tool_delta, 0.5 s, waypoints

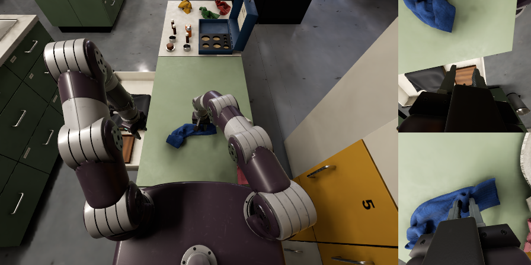R 19 876 535, 5 100 1, 99 -5 -10, 24. L -271 721 412, 0 100 1, -41 1 -91, 40. Base. Head 0 60. Camera 1024, 0 87 50, 100 0 0

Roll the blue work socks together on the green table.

R500500500499500500487 L501500500500500500500 B500500500
